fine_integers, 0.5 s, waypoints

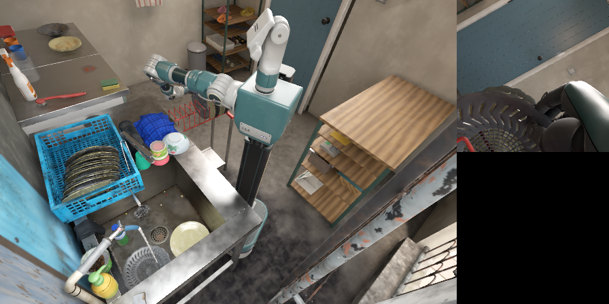R -314 -537 320, -52 43 -74, -83 -6 55, 0, tips 17 60 119, 20 71 125, 4 69 125, -12 66 121, -27 69 109. Base. Camera 771 194 1251, -61 -26 -75, -48 87 9
-31360,-53715,31958,19337,-20847,-10866,0,1721,5959,11869,2043,7110,12494,410,6863,12472,-1214,6608,12142,-2699,6888,10889,0,0,0

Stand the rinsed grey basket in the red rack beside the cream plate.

-31408,-53773,30028,19352,-20884,-10746,0,1708,7055,11251,2089,5800,12166,447,6098,12176,-1214,6567,12137,-2702,6871,10888,17,7,3
